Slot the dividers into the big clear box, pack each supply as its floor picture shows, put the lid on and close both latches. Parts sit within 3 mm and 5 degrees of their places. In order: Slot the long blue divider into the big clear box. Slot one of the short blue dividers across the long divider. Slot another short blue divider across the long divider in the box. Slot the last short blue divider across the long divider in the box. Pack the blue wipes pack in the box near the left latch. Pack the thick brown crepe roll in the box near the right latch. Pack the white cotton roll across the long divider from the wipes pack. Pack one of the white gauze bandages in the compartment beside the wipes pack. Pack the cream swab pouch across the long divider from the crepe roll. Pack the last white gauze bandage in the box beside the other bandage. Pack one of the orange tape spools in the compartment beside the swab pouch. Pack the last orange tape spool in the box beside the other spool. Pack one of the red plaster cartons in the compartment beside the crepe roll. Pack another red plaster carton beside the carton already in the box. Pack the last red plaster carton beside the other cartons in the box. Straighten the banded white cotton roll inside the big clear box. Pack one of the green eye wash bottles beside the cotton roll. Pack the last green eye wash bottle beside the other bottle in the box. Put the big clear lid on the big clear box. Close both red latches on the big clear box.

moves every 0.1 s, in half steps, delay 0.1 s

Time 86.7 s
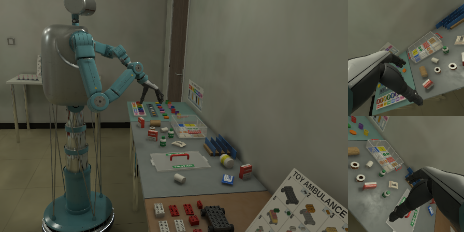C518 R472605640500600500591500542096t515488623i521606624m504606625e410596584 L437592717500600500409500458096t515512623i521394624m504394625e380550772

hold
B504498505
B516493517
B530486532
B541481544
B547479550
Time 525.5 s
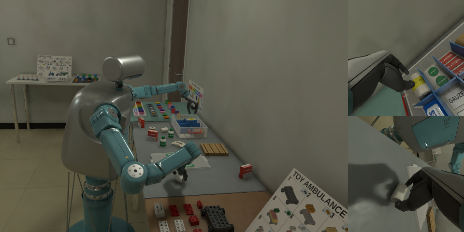C518 R517670546528591529427500569028t515516624i515576625m506543574e471633472 L543650751500600500402500480012t515472624i515434626m506457574e454610719

Rt500505499m500500497
R500498500t500504500i500496500m500500497
R504486501500502500500i500498500m500500497e503488497
R511472506500506500500t500502500m500500497
R530464516500516500500m500500499
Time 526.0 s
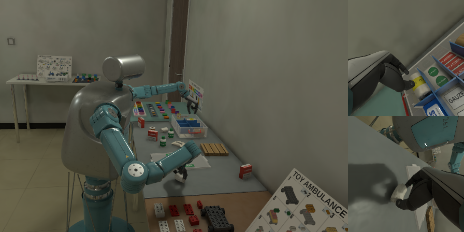C518 R519666547529591528430500571024t515520624i515573625m506544569e472631472 L543650751500600500402500480012t515472624i515434626m506457574e454610719

R553460530500524500500m500500501
R573460539500530500500t500501500m500500502
R584462545503534499500i500499500m500500502
R587466548503534499500m500500502
R587468548500534500500t500501500
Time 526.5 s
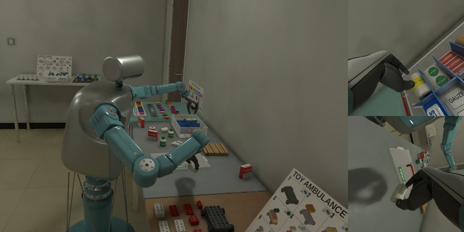C518 R539656557536591520453499588024t515519624i515574625m506543571e484630482 L543650751500600500402500480012t515472624i515434626m506457574e454610719

R590470547500536500500i500499500
R590470547501536498500m500500501
R589472549501536498500
R589474549501536498500t500501500i500499500
R590476547499534497500
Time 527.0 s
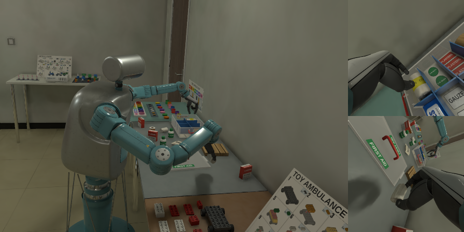C518 R561649569539591509480499598024t515519624i515574625m506543572e497624499 L543650751500600500402500480012t515472624i515434626m506457574e454610719

R583478542499532497500e537460565
R564482534501524498500m500500501
R544488521501516498500
R524494510501510498500
hold
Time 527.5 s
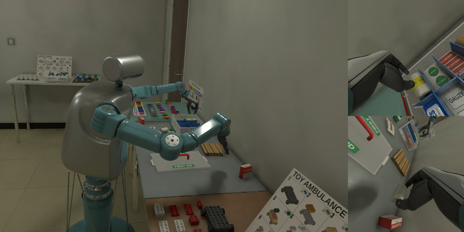C518 R576645576541591501500499600025t515519624i515574625m506543573e503617512 L543650751500600500402500480012t515472624i515434626m506457574e454610719

hold
hold
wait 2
B499502500
B498507502
B496515504
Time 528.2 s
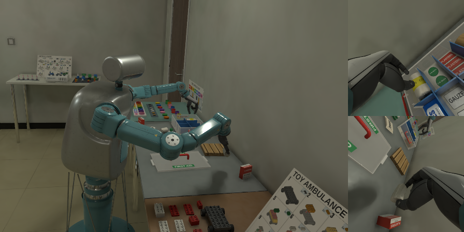C518 R576645576541591501500499600025t515519624i515574625m506543573e503617513 L543650751500600500402500480012t515472624i515434626m506457574e453610720

R499500504 B494523506
B491531507
B489537509
B487543511
B485549512
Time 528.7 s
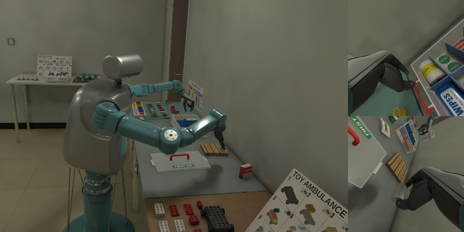C518 R571645597541591502497499600025t515519624i515574625m506543573e500617534 L533650771500600500403500477012t515472624i515434626m506457574e444610739

B484554513
B483558515
B482562516
B481564516
B480566516
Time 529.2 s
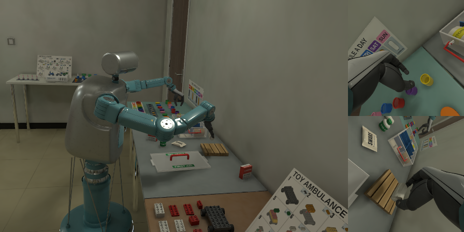C518 R560645643541591504491499600025t515519624i515574625m506543573e493617572 L511650814500600500404500471012t515472624i515434626m506457574e425610774

B480566516
B480566516
B481565517
B481563516
B482560515
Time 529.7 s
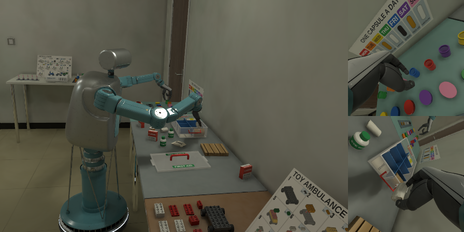C518 R544645689541591507485499599025t515519624i515574625m506543573e482617614 L485650857500600500406500465012t515472624i515434626m506457574e402610811

B483557514
B485552513
B486547512
B488541510
B490534508
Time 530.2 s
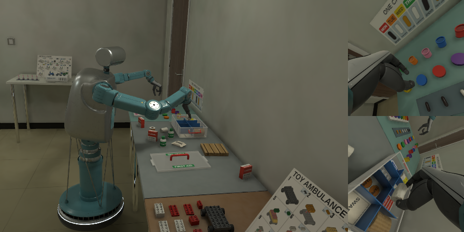C518 R531645723540591509480499598025t515519624i515574625m506543573e472617645 L463650888500600500408500460012t515472624i515434626m506457574e383610838

B492527507
B494520505
B497512503
hold
hold
